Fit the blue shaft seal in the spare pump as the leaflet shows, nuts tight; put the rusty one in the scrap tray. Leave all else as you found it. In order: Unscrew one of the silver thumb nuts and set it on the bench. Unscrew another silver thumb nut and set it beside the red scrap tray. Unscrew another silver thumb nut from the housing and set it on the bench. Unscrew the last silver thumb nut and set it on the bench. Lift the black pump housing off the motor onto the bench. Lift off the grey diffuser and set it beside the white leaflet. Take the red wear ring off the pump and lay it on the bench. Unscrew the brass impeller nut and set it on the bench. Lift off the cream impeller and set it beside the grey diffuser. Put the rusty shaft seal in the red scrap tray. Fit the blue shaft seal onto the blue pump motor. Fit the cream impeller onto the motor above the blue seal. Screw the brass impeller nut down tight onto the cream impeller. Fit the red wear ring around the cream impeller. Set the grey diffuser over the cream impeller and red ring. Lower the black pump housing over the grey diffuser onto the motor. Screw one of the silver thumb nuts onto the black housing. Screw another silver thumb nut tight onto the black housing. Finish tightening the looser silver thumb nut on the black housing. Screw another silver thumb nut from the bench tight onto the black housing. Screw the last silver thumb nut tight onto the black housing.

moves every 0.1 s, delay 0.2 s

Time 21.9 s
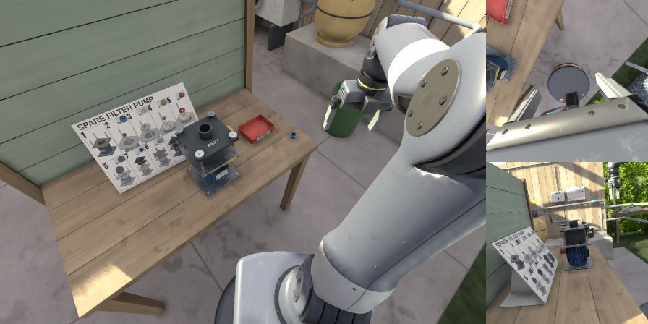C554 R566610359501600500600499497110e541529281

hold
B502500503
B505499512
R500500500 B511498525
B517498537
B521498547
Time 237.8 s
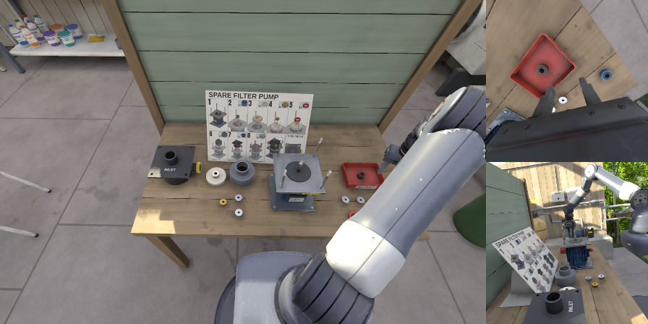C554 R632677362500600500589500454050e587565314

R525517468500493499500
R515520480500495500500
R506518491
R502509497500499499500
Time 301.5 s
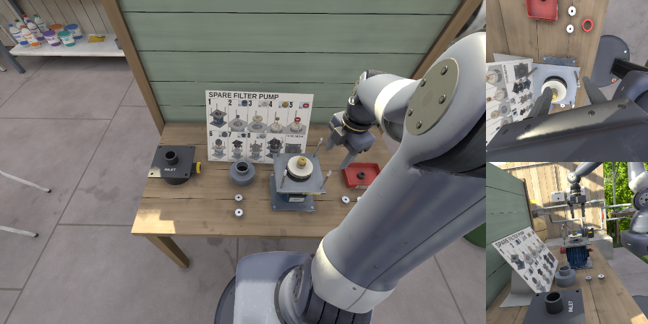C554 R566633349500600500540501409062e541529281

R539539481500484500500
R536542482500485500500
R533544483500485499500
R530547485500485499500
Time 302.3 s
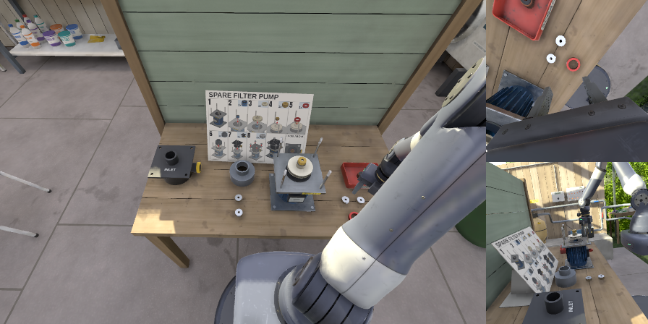C554 R597670335500600500576500436062e565540297

R504532497500495500500
R501516499
hold
hold
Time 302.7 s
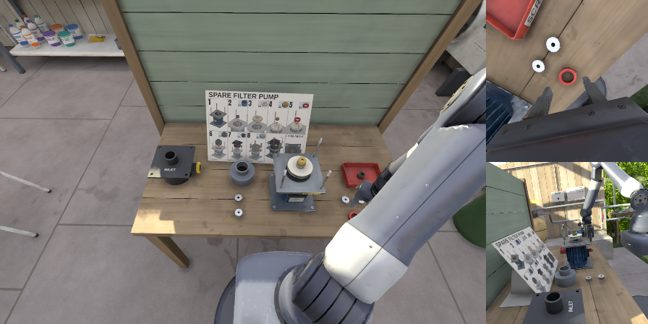C554 R600688333499600500583500444062e577551307

hold
hold
R500500499
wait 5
R499500501
hold
hold
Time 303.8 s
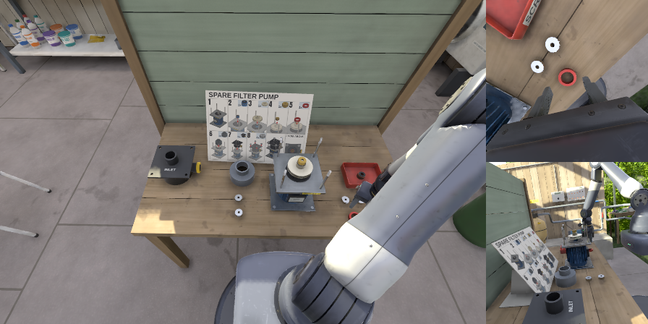C554 R601688333500600500583500444062e578552307

hold
R500513498
R499525498
R499527498
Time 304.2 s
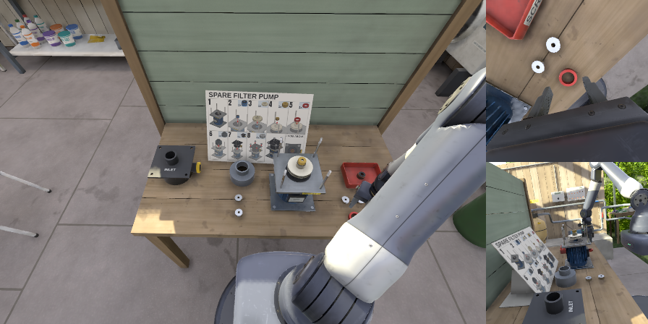C554 R600688333500600500583500444062e578552308

R499523498
R499516499
R499509500501501499500
hold
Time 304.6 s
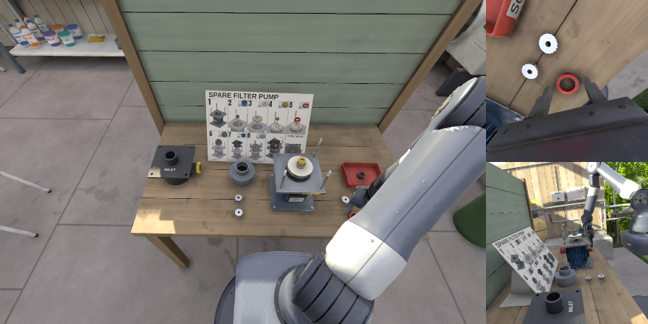C554 R600699332500600500583500444062e583560313

R500501499500500500500
R500500499
hold
hold
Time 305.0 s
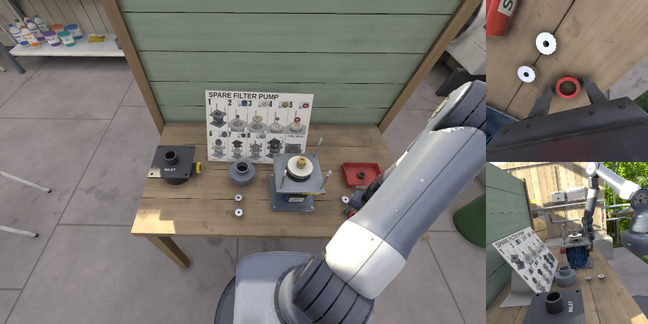C554 R600702332500600500582500443062e584562314

R500499500500500500492
R499499500500500500460
R499499500500500500460
R500500499500500500460
R500500499500500500490
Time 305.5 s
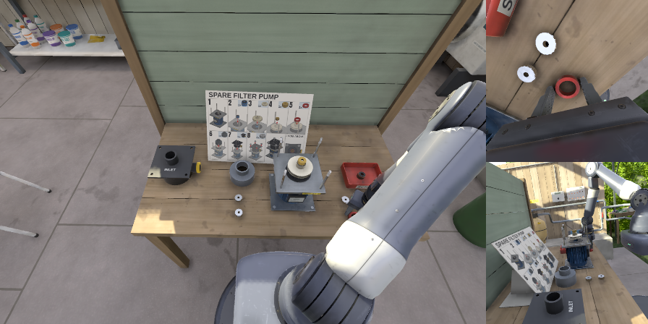C554 R600702332500600500582500443048e584562314

R500500499500500500490
R500500500500500500490
R500498500
R499491500
R499480499
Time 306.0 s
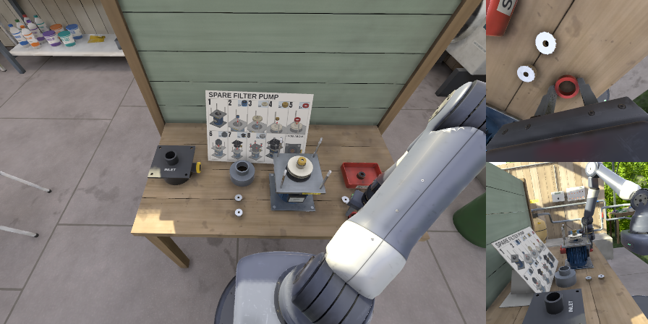C554 R600702332500600500582500443044e584562314

R499466500500501500500
R497455501500502500500
R493448502500502500500
R490446503500502500500
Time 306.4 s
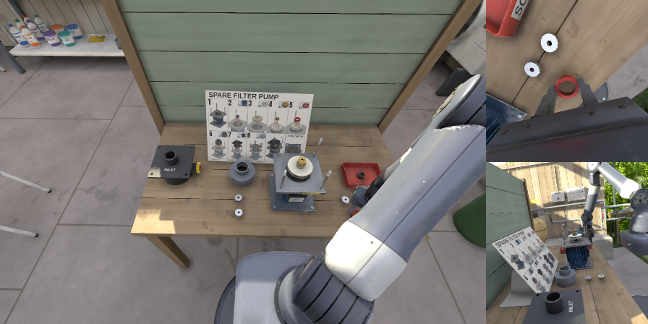C554 R600693332500600500582500443044e580555310

R487447506500502500500
R484448508500502501500
R480449510499503501500
R476451512500503500500
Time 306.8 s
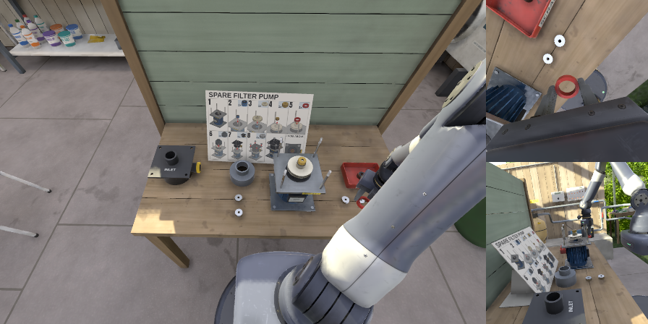C554 R596670334501600501580500440044e566540298

R472455514500503500500
R469458515500503501500
R465461517500503501500
R462466519500503500500
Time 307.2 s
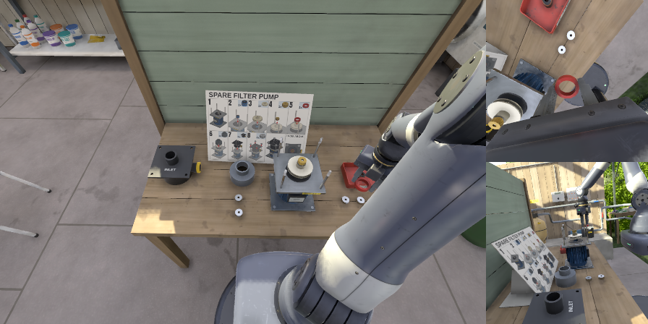C554 R585648339501600500577499436044e551532287

R458471521500503500500
R455477522500503501500
R454486523500502501500
R454497523500502501500
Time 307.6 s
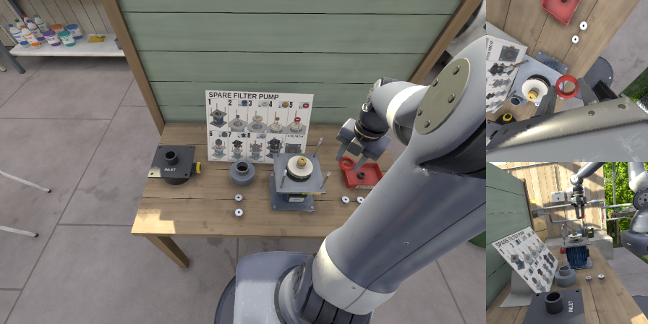C554 R568632347501600500574499433044e542529280

R458511521500502501500
R468524516500502501500
R481532510
R493533504
